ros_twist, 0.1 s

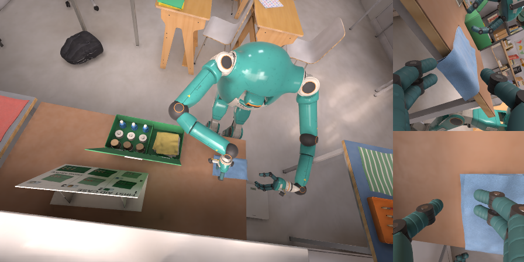R 536 -117 60, 19 10 -98, -98 0 -19, 40, tips 0 -29 146, 12 28 147, -12 28 147. L 528 142 18, -10 -98 -15, -55 -7 83, 57, tips 0 38 146, 12 -36 147, -12 -36 147. Base. Camera 798 -401 1028, -45 12 -89, -11 98 18

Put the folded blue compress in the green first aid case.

right_twist: {linear: {x: -0.009, y: 0.000, z: 0.056}, angular: {x: 0.00, y: 0.07, z: 0.00}}
right_gripper: {position: 0.042}
right_thumb: {thumb_x: 0.000, thumb_y: 0.000, thumb_z: 0.000}
right_index: {index_x: 0.000, index_y: 0.000, index_z: 0.000}
right_middle: {middle_x: 0.000, middle_y: 0.000, middle_z: 0.000}
left_twist: {linear: {x: -0.019, y: 0.014, z: -0.018}, angular: {x: -0.03, y: 0.42, z: -0.04}}
left_gripper: {position: 0.072}
left_thumb: {thumb_x: 0.000, thumb_y: 0.000, thumb_z: 0.000}
left_index: {index_x: 0.000, index_y: 0.000, index_z: 0.000}
left_middle: {middle_x: 0.000, middle_y: 0.000, middle_z: 0.000}
cmd_vel: {linear: {x: 0.000, y: 0.000}, angular: {z: 0.00}}
